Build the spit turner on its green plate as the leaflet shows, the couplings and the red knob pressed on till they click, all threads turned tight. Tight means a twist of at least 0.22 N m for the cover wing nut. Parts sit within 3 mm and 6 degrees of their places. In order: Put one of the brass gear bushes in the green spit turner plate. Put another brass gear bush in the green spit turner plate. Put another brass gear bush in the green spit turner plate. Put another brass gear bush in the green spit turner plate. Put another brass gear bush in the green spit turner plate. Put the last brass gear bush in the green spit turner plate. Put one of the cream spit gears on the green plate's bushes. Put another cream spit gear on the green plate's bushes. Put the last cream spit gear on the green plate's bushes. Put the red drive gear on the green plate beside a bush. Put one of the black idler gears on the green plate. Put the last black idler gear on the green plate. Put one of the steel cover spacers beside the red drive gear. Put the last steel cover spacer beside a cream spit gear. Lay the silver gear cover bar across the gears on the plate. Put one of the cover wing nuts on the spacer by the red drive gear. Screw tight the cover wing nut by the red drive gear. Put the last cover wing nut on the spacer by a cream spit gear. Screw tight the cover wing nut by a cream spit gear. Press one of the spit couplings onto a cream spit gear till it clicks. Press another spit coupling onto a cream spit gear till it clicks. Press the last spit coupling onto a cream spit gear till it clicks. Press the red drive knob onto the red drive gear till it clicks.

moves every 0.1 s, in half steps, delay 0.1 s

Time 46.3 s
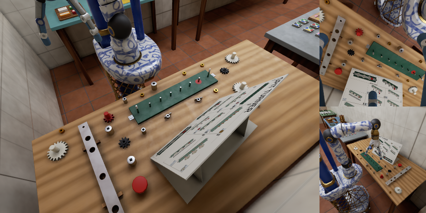C555 R440559356500600500585499553142t500418647i571541647m429541647e436512435

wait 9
R498500499
R494496494t500506500i495497500m505497500
R485492489t500512500i490494500m510494500
R474494481t500511500i490494500m510494500
R464496475t500509499i491495499m509495499
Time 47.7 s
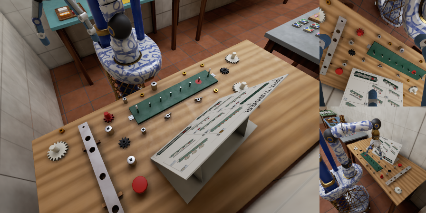C555 R438558355501600500585499553135t500424647i565538647m435538647e437512434

R454498464t500506500i491495500m509495500
R445500459t500505500i490495500m510495500
R443500455t500506500i490494500m510494500
R443500455t500507500i490494500m510494500
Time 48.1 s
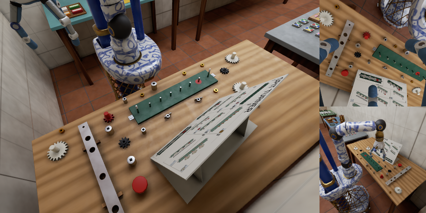C555 R428558348501600501585499553110t500435647i554531647m446531647e445510425

R443502455t500508500i490494500m510494500
R440502456t500508500i490494499m510494499
R442508457t500508500i490494495m510494495
R443516458t500508500i490494491m510494491
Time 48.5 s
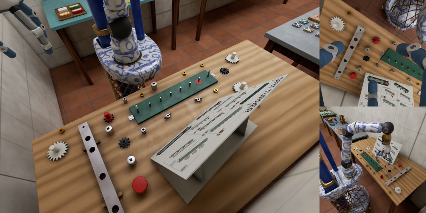C555 R416558339501600501585499553085t500444647i542524647m458524647e457513406

R447528460t500508500i489494487m511494487
R451540465499502502500t500510496i490494490m510494490
R458550469t500512492i497498495m503498495e480518463
R465554473t500512489i497498499m503498499e482516471
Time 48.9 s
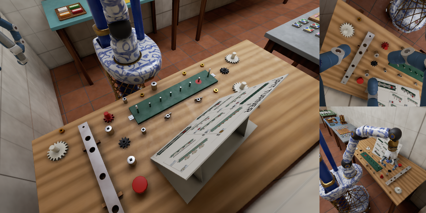C555 R404564330501600501585499553057t500454646i528516634m472516634e455519390

R469560478t500512490i498499500m502499500e490514473
R474564481t500510496i496498498m504498498e496514475
R478566485t500510498i485491491m515491491e495510481
R482566487t500496501i499500500m501500500e488506489
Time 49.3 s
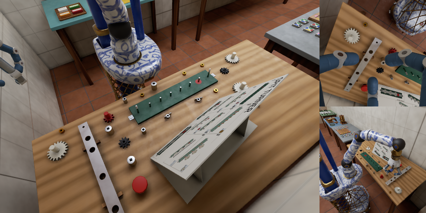C555 R397577325500600501585499553042t500470634i525514633m475514633e452523384

R485566489t500497498e489506491
R487568490t500499498e487508490
R489570491500502500500t500511495i494496497m506496497e487508490
R490570494t500518491i482489488m518489488e488508489
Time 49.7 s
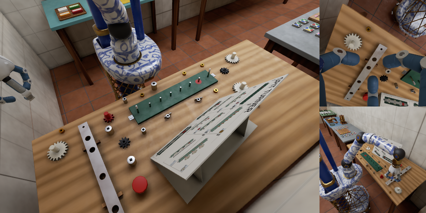C555 R394592323500600500585499553039t500470633i522513632m478513632e449525381

R490570494t500499500i502501501m498501501e485508489
R491570495e484508491
R493570496t500490505e482508492
R496570495e482510492
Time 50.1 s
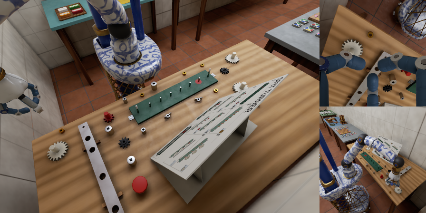C555 R391607321500600501585499552028t500476631i518510630m482510630e446527378

R498570496e480510491
R497570498e479512488
R497570498e476512489
R497570498497502501500e471514490
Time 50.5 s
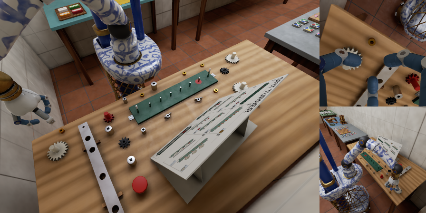C555 R390623320500600501585499552038t500472633i523513633m477513633e441530375

R498568499e473514491
R500562500e473516491
R500552500e474514492
R500540500
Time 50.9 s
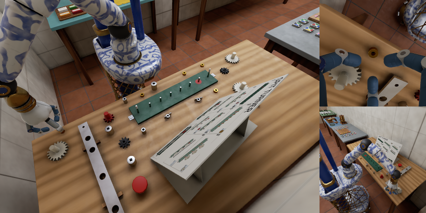C555 R390638320500600500586500551038t500472633i523513633m477514633e435533373

R500528500
R500518500
R500508500
hold
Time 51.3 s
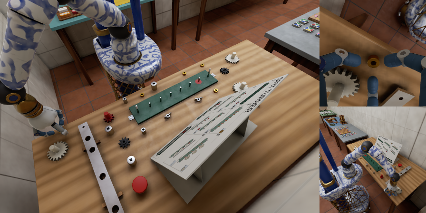C555 R390645320500600500586500551038t500472633i523513633m477514633e432536371

Re493498505
hold
hold
R499506502t500504500i498499500m502499500
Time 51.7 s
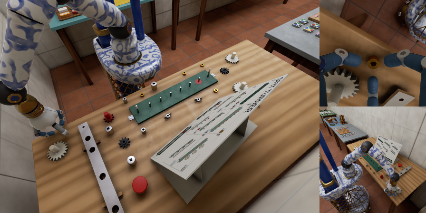C555 R390645320500600500586500551038t500472633i523513633m477514633e431535372

R499512502t500506500i496497500m504497500
R499512502t500506500
R502510501t500504500i496498500m504497500
R502508501t500503500i495498500m505498500e489502503
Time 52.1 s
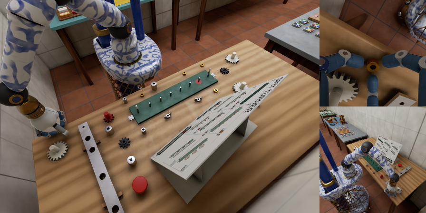C555 R390647320500600500586500551030t500478633i520511633m480511633e431536371

R500506500t500503500i495498500m505498500e486502504
Rt500503500i496497500m505498500e492500502
Rt500504500i496497500m504497500
Rt500504500i496497500m504497500
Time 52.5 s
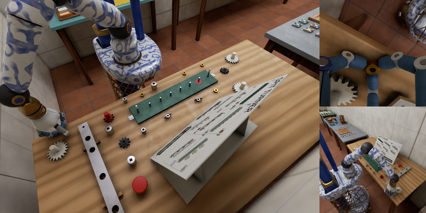C555 R390648320500600500586500551020t500481633i515509633m485509633e429536372

R500500500t500504500i499500500m501500500
Rt500501498i497499498m503499498
R500498500t500502497i495497496m506497496
R500488500t500502497i494496495m506496495
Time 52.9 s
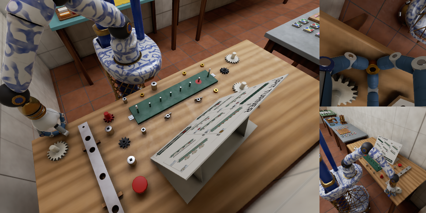C555 R390648320500600500586500551016t500484633i514508633m486508633e429536372

R502472501i494497496
R511454504500504500500i495498497
R526440508500506500500m505497497
R556438516500510500500
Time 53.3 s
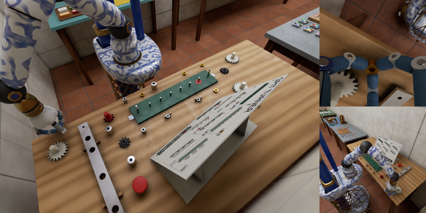C555 R391643321500600500586500550015t500483632i513507632m487507632e431533374

R583442525501514498500
R602456531503516499500
R612468534503516499500
R618480536501518498500
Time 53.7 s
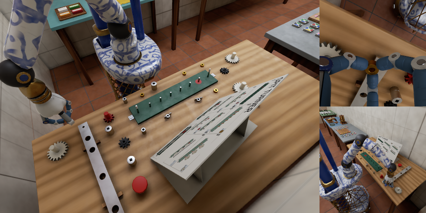C555 R407631325500600500591500542015t500483632i513507632m487507632e441523384

R621488538500520500500
R621494538501520498500
R621496538501520498500
R621498538503520499500
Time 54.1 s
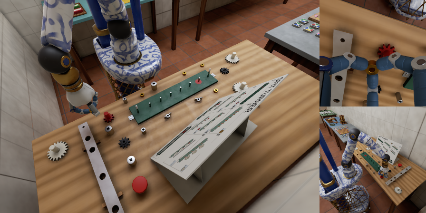C555 R433628333500600499596501529015t500483632i513507632m487507632e451517396

R621500538501518498500
R620502537501518498500
R620502537501518498500
R614508534501516498500
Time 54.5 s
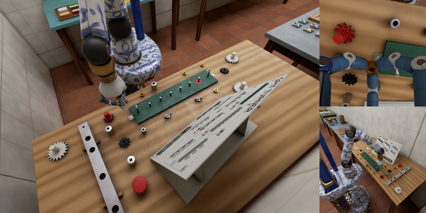C555 R459628340499600499599501514015t500483632i513507632m487507632e457514404

R606516533501514498500
R582526526501510498500
R557534517501508498500
R530536508
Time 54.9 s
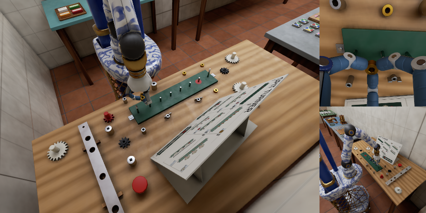C555 R481631347499600500600501504015t500483632i513507632m487507632e463514404

R510528503501502498500
R502514501
R500504500
hold
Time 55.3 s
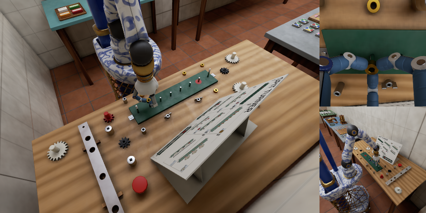C555 R485637348500600500600500501015t500483632i513507632m487507632e466516401

hold
hold
R502502497
R505504496
R504506498
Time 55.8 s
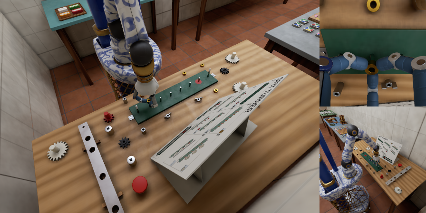C555 R485637347500600500600500502015t500483632i513507632m487507632e466516400

R500508500
R500510500
R500512500
R500512500
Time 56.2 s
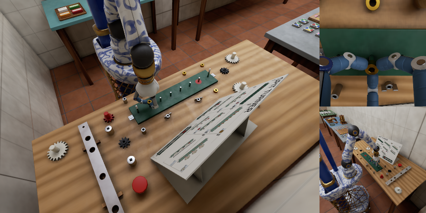C555 R486639347500600500600500502015t500483632i513507632m487507632e467517399

R500510500
R500510500
R500510500
R500510500
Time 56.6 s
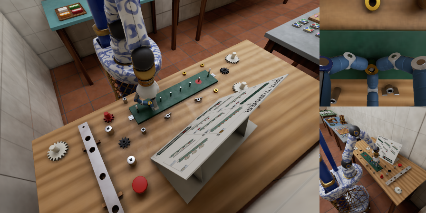C555 R486642347500600500600500502015t500483632i513507632m487507632e468518397

R500512500
R500512500
R500510500
R500510500
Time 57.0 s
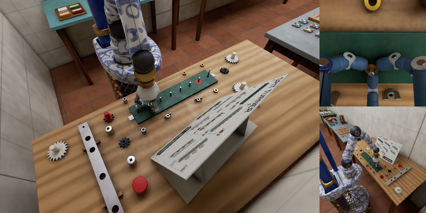C555 R486644347500600500600500502015t500483632i513507632m487507632e469519395

R500510500
R500506500
hold
hold
Rt500502499i498499499m502498499
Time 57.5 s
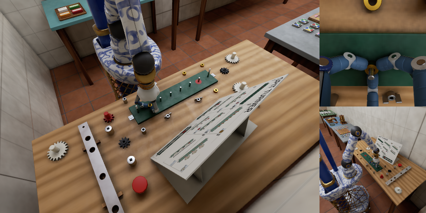C555 R486646347500600500600500502016t500483632i514507632m487508632e469519394

Rt500501500i499500500m501500500
R500500500t500499500i501500500m499500500
Rt500498500i502501500m499501500
Rt500497500i502501500m498501500
R500496500t500497500i502502500m497502500
R500480500t500492500i508505500m491505500
R502464504500498500500i508505500
R517456523500488500500i507504501
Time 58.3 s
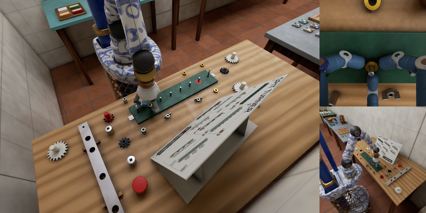C555 R486643347500600500600500502029t500476632i519510632m481511632e469519395

R536458546500476500500
R558470572500462500500
R573486590500452500500
R580494601500444500500t500500501
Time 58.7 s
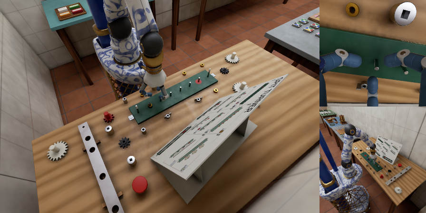C555 R495636359500600500597500523038t500473632i524513633m477513632e466514406

R582498602503442499500
R583500605503440499500
R584504603503440499500
R579508599501444498500
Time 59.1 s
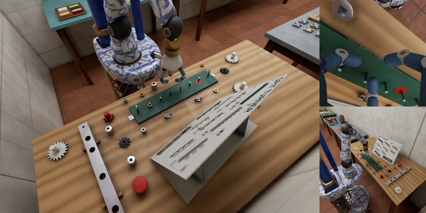C555 R513635381499600499578501562038t500473633i524513633m477513632e468513413

R572514592501452498500
R558524575503462499500
R542532554503474499500e546514496
R525532528501484498500
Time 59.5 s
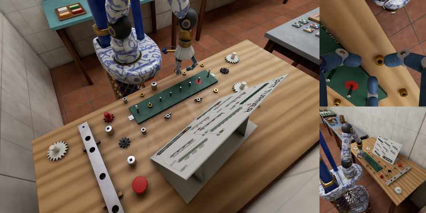C555 R527639398499600499554501584038t500473633i524513633m477513632e476515414

R511528513501490498500
R501516503
R500506500
R500500500
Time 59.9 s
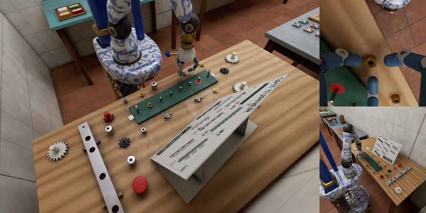C555 R529644401500600500548500587038t500473633i524513633m477513632e482517413

hold
Rt500503500i497499500m502499501
R500508496t500505500i496498500m504498501
R501516494t500505500i496498500m504498500
R501518494t500504500i496497500m505497500
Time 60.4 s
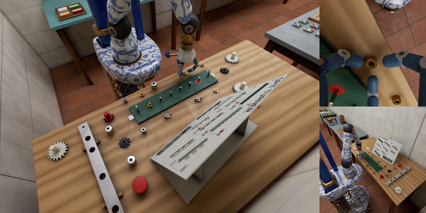C555 R530645400500600500549500587032t500476633i521512633m479512633e483517412

R501514498t500503500i496497500m505497500
R500510500t500503500i496498500
R500508500t500503500i495498500m505497500
Rt500504500i495498500m505497500
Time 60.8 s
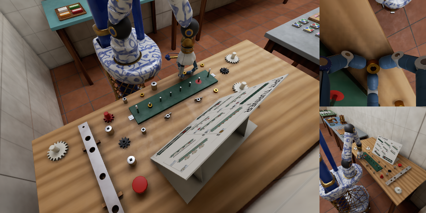C555 R530648400500600500549500587022t500480633i517509633m484509633e485519411

Rt500504500i496497500m505497500
Rt500504500i498499500m503499500
Rt500501498i498498498m503499497
Rt500503497i494497496m505497495
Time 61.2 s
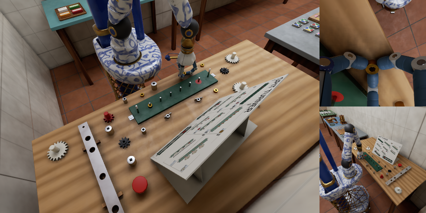C555 R530649400500600500549500587016t500483634i514508634m487508634e486519411

R500498500i494497495m506496495
R500486500500502500500m505496497
R498472499500506500500
R495454493500516500500t500503498i495498497
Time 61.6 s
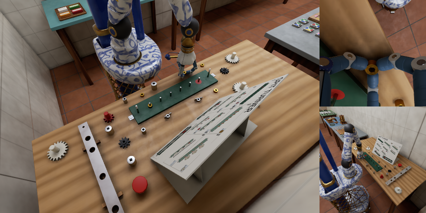C555 R530647400500600500550500587015t500483633i513508632m488507632e485518411

R490440481500528500500
R478438458500544500500
R464444431500558500500
R455462410502568501500
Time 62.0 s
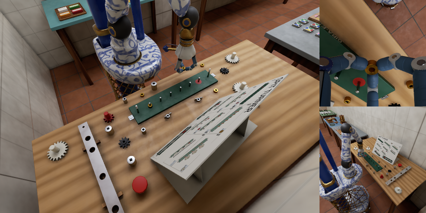C555 R526634393500600500570500571015t500483632i513508632m488507632e475514415

R451482400502570501500
R451496400499568502500
R451504405499564502500
R460512421499550502500i496497498
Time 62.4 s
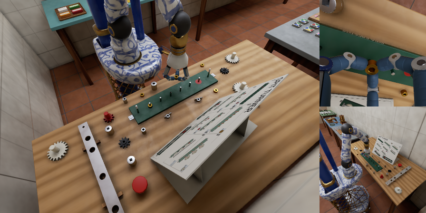C555 R516631373500600501596499527015t500483632i513508632m488507632e470513413

R468520440497538501500
R481522466497522501500
R491522483500512500500
R499514495
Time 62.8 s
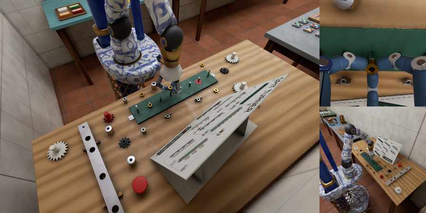C555 R509635362500600500600500503015t500483632i513507632m488507632e472515407

R500504500
R499500502497500501500
hold
hold
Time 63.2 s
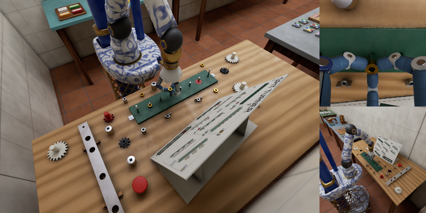C555 R509636362500600500600500501015t500483632i513507632m488507632e473516405

hold
R503502499
R505504499
R505506499
R502508501
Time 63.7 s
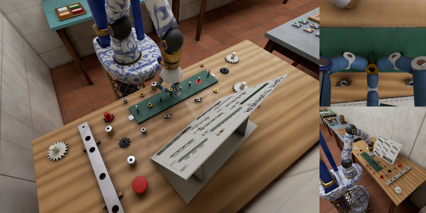C555 R510637361500600500600500501015t500483632i513507632m488507632e474516405

R500510500
R500510500
R500510500
R500510500
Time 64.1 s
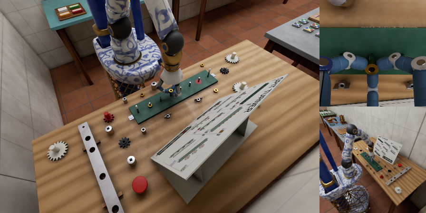C555 R510639361500600500600500501015t500483632i513507632m488507632e475517404

R500512500
R500512500
R500510500
R500510500
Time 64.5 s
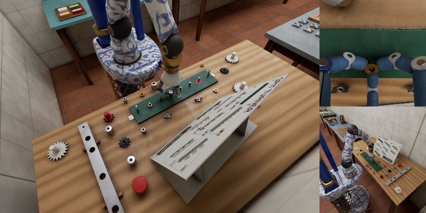C555 R510641361500600500600500501015t500483632i513507632m488507632e476518402

R500510500
R500510500
R500510500
R500510500
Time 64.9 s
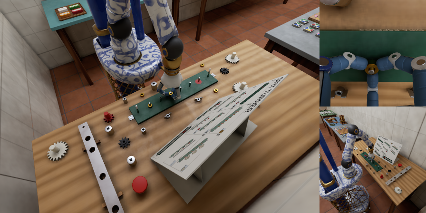C555 R510644361500600500600500501015t500483632i513507632m488507632e477519401

R500510500i496497497m504496497
R500508500
R500506500
hold
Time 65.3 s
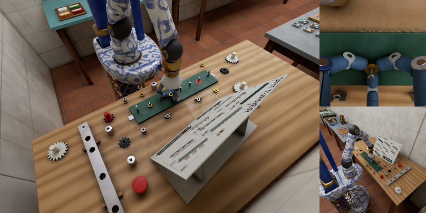C555 R510646361500600500600500501015t500483632i513507632m488506632e478519400

hold
R500500500
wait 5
R500498500t500502499i498499499m502498499
Rt500500499i499500500m501500500
Rt500499500i501500500m499500500
